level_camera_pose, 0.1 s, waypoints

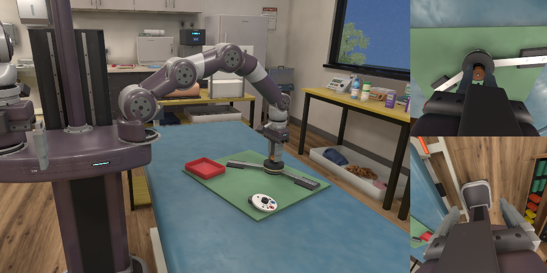R -369 242 515, 0 100 0, -95 0 -30, 94. L 277 448 1053, 1 100 0, 42 0 -91, 27. Base. Camera 518, 0 33 94, 100 -1 0
R408560379500600500405500470094 L569612513501600500542500409027 B500500500

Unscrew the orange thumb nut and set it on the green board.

L569614513501600500552499414017 B500500499
